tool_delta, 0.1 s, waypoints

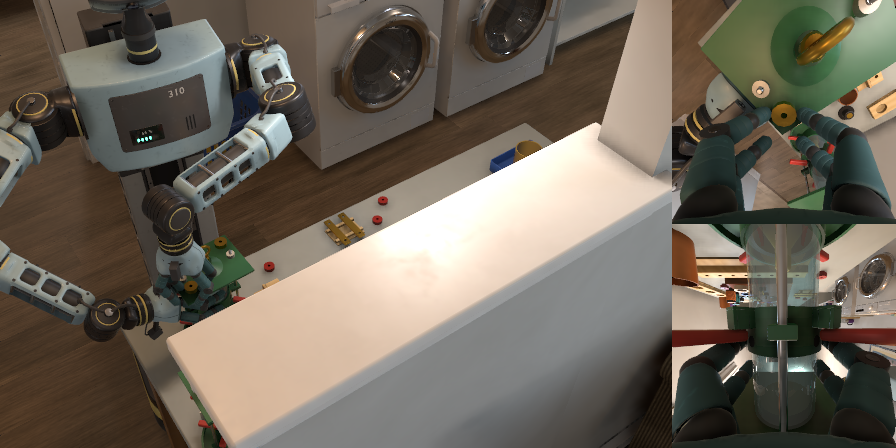R -280 1188 989, 79 27 55, -57 0 82, 70, tips 18 -42 131, 19 44 131, -19 40 131, -19 -39 131. L -299 1110 917, 0 100 0, 100 0 -5, 26, tips 18 21 131, 19 -21 131, -19 -22 131, -19 22 131. Base. Camera 1343, -1 71 70, 100 2 0

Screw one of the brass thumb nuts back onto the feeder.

R500500500500499500484t500512499i502483499m502486499r502514499 L500500500500500500481t500497500i500503500m500504500r500496500 B500500500
